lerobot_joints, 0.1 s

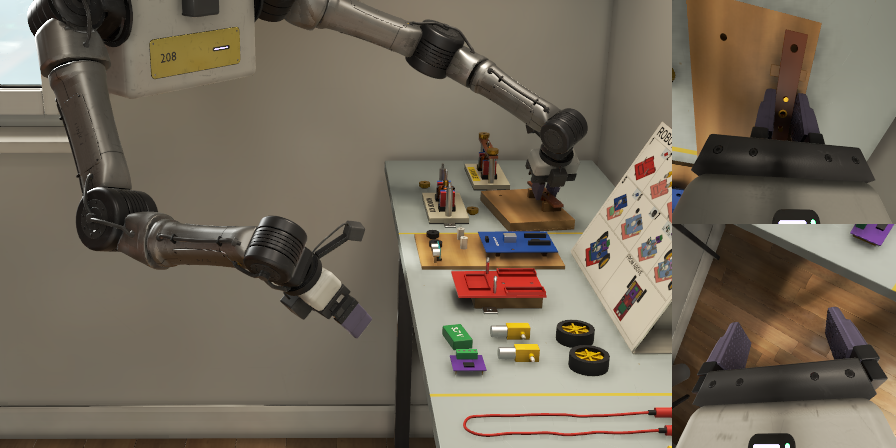R joints 33 13 -15 71 59 -88 112, 596 -153 905, 6 66 -74, 99 -15 -5, 94. L joints 50 57 -71 53 63 -87 -38, 446 647 873, -38 29 -88, 60 80 1, 21. Torso joints 441. Base. Camera 1554 -1152 1557, -65 68 -35, 72 69 0
{"right_j1.pos": 32.5, "right_j2.pos": 13.0, "right_j3.pos": -14.7, "right_j4.pos": 70.8, "right_j5.pos": 59.2, "right_j6.pos": -88.0, "right_j7.pos": 112.0, "right_grip.pos": 100, "left_j1.pos": 50.4, "left_j2.pos": 57.2, "left_j3.pos": -70.8, "left_j4.pos": 52.8, "left_j5.pos": 63.1, "left_j6.pos": -87.3, "left_j7.pos": -38.4, "left_grip.pos": 23, "t1.pos": 441.1, "forward.pos": 0.0, "left.pos": 0.0, "turn_left.pos": 0.0}

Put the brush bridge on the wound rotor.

{"right_j1.pos": 32.5, "right_j2.pos": 12.9, "right_j3.pos": -14.7, "right_j4.pos": 70.8, "right_j5.pos": 59.2, "right_j6.pos": -88.0, "right_j7.pos": 112.0, "right_grip.pos": 100, "left_j1.pos": 50.7, "left_j2.pos": 57.8, "left_j3.pos": -70.7, "left_j4.pos": 53.6, "left_j5.pos": 63.2, "left_j6.pos": -87.9, "left_j7.pos": -38.2, "left_grip.pos": 0, "t1.pos": 441.1, "forward.pos": 0.0, "left.pos": 0.0, "turn_left.pos": 0.0}
